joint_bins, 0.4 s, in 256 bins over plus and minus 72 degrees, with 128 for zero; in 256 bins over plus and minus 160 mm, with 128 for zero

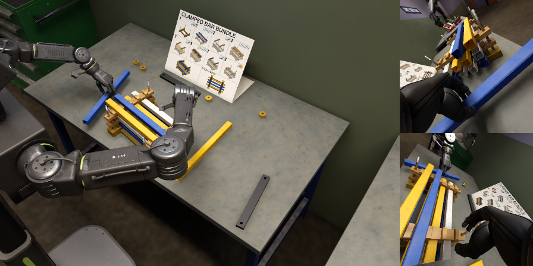R joints 92 41 -101 87 102 -45 -17, 588 -119 199, 0 0 -100, 54 84 0, 33, tips 13 17 104, 20 62 105, 5 63 106, -8 34 55, -18 33 50. L joints 74 60 -100 77 126 -47 -72, 529 311 67, 0 0 -100, -38 93 0, 20, tips 12 -23 104, 20 -56 105, 5 -56 105, -8 -35 47, -18 -36 43. Torso joints 758. Base. Camera -22 -881 1190, 45 48 -75, 71 -70 -2

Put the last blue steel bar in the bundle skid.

128 128 128 129 128 128 129 104 128 128 128 128 128 128 128 128 128 128 128 128 128 128 128 128 128 128 129 128 128 128 17 127 128 128 128 128 128 128 128 128 128 128 128 128 128 128 128 154 69 138
